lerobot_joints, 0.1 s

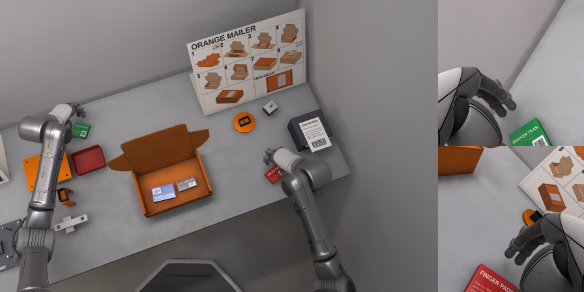R joints 7 38 -8 114 51 -76 -15, 550 -337 836, -2 -2 -100, 77 64 -2, 60, tips 12 13 134, 26 89 135, 7 89 135, -11 43 72. L joints 26 28 -6 85 31 -72 0, 707 381 837, -3 0 -100, -98 20 3, 68, tips 12 -9 134, 26 -93 135, 6 -93 135, -11 -43 71. Torso joints 769. Base. Camera 210 -139 2099, 32 0 -95, 1 -100 0
{"right_j1.pos": 7.4, "right_j2.pos": 37.9, "right_j3.pos": -8.0, "right_j4.pos": 114.1, "right_j5.pos": 50.8, "right_j6.pos": -75.9, "right_j7.pos": -15.2, "right_grip.pos": 58, "right_thumb_x.pos": 12.4, "right_thumb_y.pos": 12.6, "right_thumb_z.pos": 133.9, "right_index_x.pos": 26.1, "right_index_y.pos": 89.2, "right_index_z.pos": 135.2, "right_middle_x.pos": 6.8, "right_middle_y.pos": 89.3, "right_middle_z.pos": 135.2, "right_ring_x.pos": -10.9, "right_ring_y.pos": 43.1, "right_ring_z.pos": 71.6, "left_j1.pos": 26.2, "left_j2.pos": 27.9, "left_j3.pos": -5.7, "left_j4.pos": 85.3, "left_j5.pos": 31.3, "left_j6.pos": -72.4, "left_j7.pos": -0.3, "left_grip.pos": 65, "left_thumb_x.pos": 11.7, "left_thumb_y.pos": -9.0, "left_thumb_z.pos": 134.2, "left_index_x.pos": 25.8, "left_index_y.pos": -93.1, "left_index_z.pos": 135.4, "left_middle_x.pos": 6.5, "left_middle_y.pos": -93.0, "left_middle_z.pos": 135.2, "left_ring_x.pos": -11.0, "left_ring_y.pos": -43.5, "left_ring_z.pos": 71.0, "t1.pos": 769.1, "forward.pos": 0.0, "left.pos": 0.0, "turn_left.pos": 0.0}

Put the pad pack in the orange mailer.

{"right_j1.pos": 7.4, "right_j2.pos": 37.9, "right_j3.pos": -8.0, "right_j4.pos": 114.0, "right_j5.pos": 50.9, "right_j6.pos": -75.9, "right_j7.pos": -15.2, "right_grip.pos": 58, "right_thumb_x.pos": 11.9, "right_thumb_y.pos": 12.7, "right_thumb_z.pos": 133.8, "right_index_x.pos": 26.1, "right_index_y.pos": 89.4, "right_index_z.pos": 135.2, "right_middle_x.pos": 6.7, "right_middle_y.pos": 89.5, "right_middle_z.pos": 135.2, "right_ring_x.pos": -10.9, "right_ring_y.pos": 43.1, "right_ring_z.pos": 71.7, "left_j1.pos": 26.1, "left_j2.pos": 27.7, "left_j3.pos": -5.9, "left_j4.pos": 85.4, "left_j5.pos": 30.8, "left_j6.pos": -72.2, "left_j7.pos": -0.2, "left_grip.pos": 66, "left_thumb_x.pos": 12.0, "left_thumb_y.pos": -9.5, "left_thumb_z.pos": 134.2, "left_index_x.pos": 25.8, "left_index_y.pos": -93.2, "left_index_z.pos": 135.4, "left_middle_x.pos": 6.4, "left_middle_y.pos": -92.3, "left_middle_z.pos": 135.3, "left_ring_x.pos": -11.0, "left_ring_y.pos": -43.6, "left_ring_z.pos": 70.7, "t1.pos": 769.1, "forward.pos": 0.0, "left.pos": 0.0, "turn_left.pos": 0.0}
